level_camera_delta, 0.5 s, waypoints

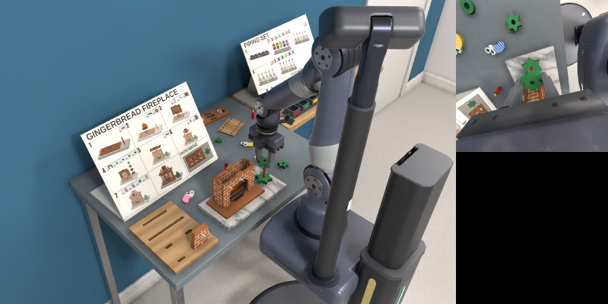R 123 957 1123, 0 100 0, 70 0 -71, 39. Base. Camera 1060, 0 63 77, 100 0 0

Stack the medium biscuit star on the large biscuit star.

R501530501500500500496 B500500500
